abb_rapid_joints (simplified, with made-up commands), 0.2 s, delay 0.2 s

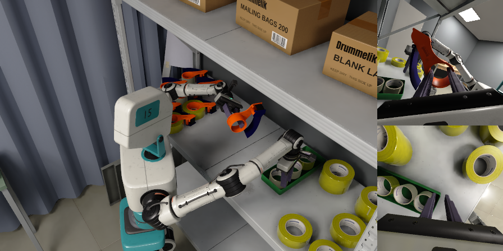R joints 120 7 -122 40 -51 93 -104, 611 -138 108, 6 2 -100, -76 -64 -6, 30. L joints 94 62 -76 99 -8 54 -33, 450 87 281, 0 -100 0, -82 0 58, 44. Torso joints 389. Base. Camera 57 -1033 1301, 12 74 -66, 98 -18 -3
T_ROB_R: MoveAbsJ [119.9,6.9,-122.4,39.8,-50.9,93.2,-103.5], v10, fine, tool0;
T_ROB_R: g_MoveTo 29.6;
T_ROB_L: MoveAbsJ [94.0,61.9,-75.6,99.0,-8.4,54.0,-32.9], v10, fine, tool0;
T_ROB_L: g_MoveTo 44.2;
Set_torso [389.2];
Set_base [0.0,0.0,0.0];

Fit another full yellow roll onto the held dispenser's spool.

T_ROB_R: MoveAbsJ [122.9,18.7,-126.4,47.2,-51.6,93.9,-110.0], v300, fine, tool0;
T_ROB_L: MoveAbsJ [94.0,61.9,-75.6,99.0,-8.4,54.0,-33.0], v10, fine, tool0;
T_ROB_L: g_MoveTo 58.2;
